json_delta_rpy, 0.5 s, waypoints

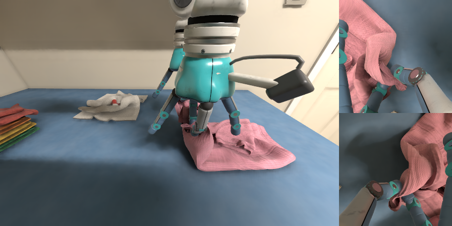R 484 -18 118, -3 1 -100, -100 -3 3, 0, tips 0 3 120, 76 0 122, 0 16 121, -83 0 119. L 331 -35 115, 3 0 -100, -100 -4 -3, 0, tips 0 1 123, 76 0 122, 0 -13 122, -80 0 120. Base. Head 3 32. Camera 165 5 253, 85 4 -52, 5 -100 0

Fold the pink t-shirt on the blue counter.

{"right": {"position": {"x": 2.3, "y": -1.2, "z": -0.1}, "thumb": {"thumb_x": 0.0, "thumb_y": 20.7, "thumb_z": -18.6}, "index": {"index_x": -0.3, "index_y": 0.0, "index_z": 0.2}, "middle": {"middle_x": 0.0, "middle_y": -33.0, "middle_z": -24.5}, "ring": {"ring_x": -2.6, "ring_y": 0.0, "ring_z": -1.9}}, "left": {"position": {"x": 1.7, "y": -0.7, "z": -0.8}, "rotation": {"roll": 0.0, "pitch": 0.1, "yaw": 0.0}, "thumb": {"thumb_x": 0.0, "thumb_y": -25.4, "thumb_z": -21.5}, "index": {"index_x": -0.4, "index_y": 0.0, "index_z": 0.2}, "middle": {"middle_x": 0.0, "middle_y": 35.2, "middle_z": -28.4}, "ring": {"ring_x": -3.9, "ring_y": 0.0, "ring_z": -3.1}}, "base": {"forward": 11.6, "left": 7.8, "turn_left": -10.0}, "head": {"pan": -0.1, "tilt": 0.0}}
